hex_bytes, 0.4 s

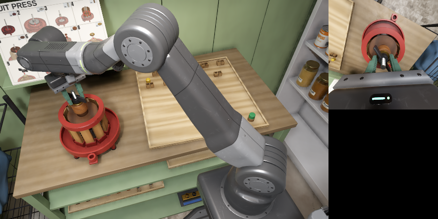R -344 583 581, 0 100 0, -74 0 -68, 36. Base. Camera 833, -4 75 66, 100 5 0

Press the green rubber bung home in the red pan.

8017FC76780080080098A800800800
